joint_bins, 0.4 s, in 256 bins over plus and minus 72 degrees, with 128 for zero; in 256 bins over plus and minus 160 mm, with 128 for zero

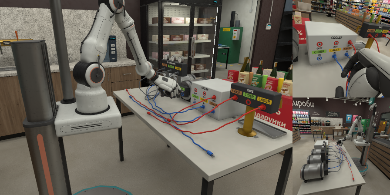R joints -31 20 132 75 -35 8, 586 221 936, 30 30 -91, 83 -56 9, 15, tips 24 41 155, 24 92 157, 9 62 105, -14 57 94, -30 55 84. Torso joints 591. Base. Camera 44 -959 1362, 28 91 -32, 95 -30 -1

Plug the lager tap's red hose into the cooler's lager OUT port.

138 125 141 59 135 168 27 128 128 128 128 128 128 128 128 128 128 128 128 128 128 128 128 128 128 128
